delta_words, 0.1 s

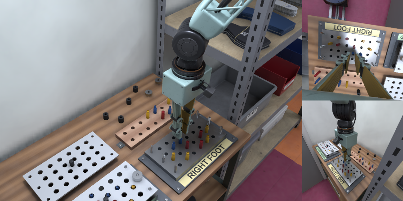R 106 751 683, -1 100 1, -71 0 -70, 20. Base. Camera 1688, 1 68 74, 100 -1 0

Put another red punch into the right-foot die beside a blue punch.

R left 14 up 12 away 33 tipaway 0 open 1 B500500500
